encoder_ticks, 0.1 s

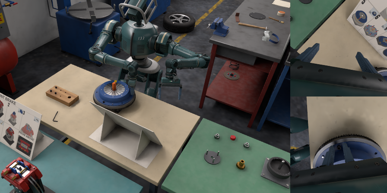R joints 85 -5 -90 83 -94 90 -18, 381 120 90, -1 0 -100, 96 29 -1, 26. L joints 89 76 -73 109 -106 91 54, 477 415 218, 39 17 -91, 40 -92 0, 110. Torso joints 399. Base. Camera 1747 732 1277, -72 -27 -63, -39 92 5
3020,1986,1024,2996,976,3070,1845,26,3056,2910,1219,3288,845,3082,2666,110,399,0,0,2048

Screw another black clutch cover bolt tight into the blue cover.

3056,2006,1058,3025,1010,3104,1864,26,3056,2909,1219,3289,845,3083,2667,110,399,0,0,2048
